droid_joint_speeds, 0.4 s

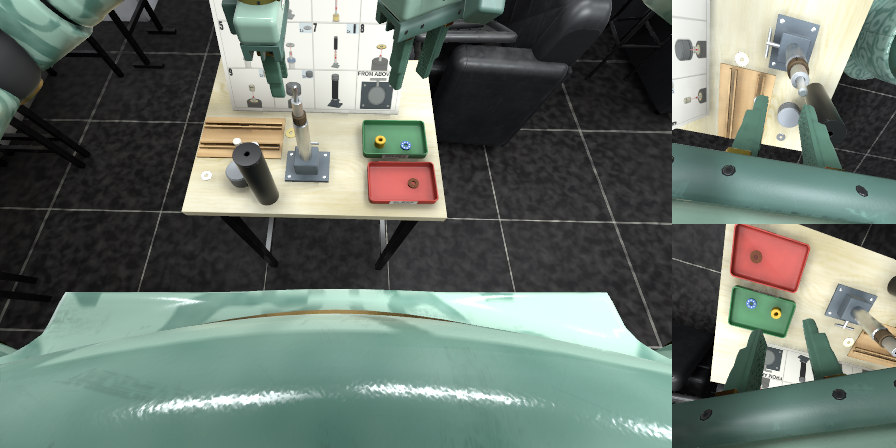R joints 95 28 -75 101 138 -132 93, 471 -105 1043, 0 0 -100, -47 88 0, 37. L joints 88 23 -72 94 130 -133 27, 497 89 1010, 0 1 -100, -100 2 0, 31. Torso joints 311. Base. Head 0 69. Camera 133 0 1320, 36 0 -93, 0 -100 0

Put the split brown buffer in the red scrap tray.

[0.00, 0.00, 0.00, 0.00, 0.00, 0.00, 0.00, 0.67, 0.03, -0.10, -0.04, 0.01, -0.01, 0.05, 0.09, 0.72, -0.001, 0.000, 0.000, 0.000, 0.00, 0.00]
